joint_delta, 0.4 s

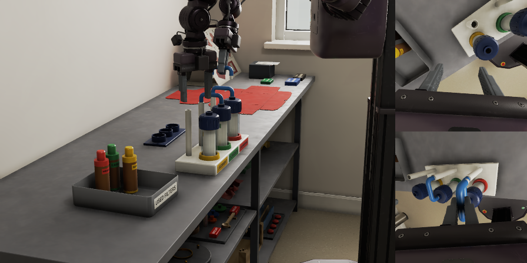R joints 116 45 -115 127 -51 7 10, 410 -54 253, 12 39 -91, -27 -87 -40, 11. L joints 121 44 -127 106 -70 17 -88, 476 230 232, 0 0 -100, -83 -56 1, 65. Torso joints 752. Base. Camera 375 1831 582, 6 -96 -27, -100 -6 -1

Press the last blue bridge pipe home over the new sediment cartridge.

R467316540378521499584489 L516520449359482544332500 B500500500
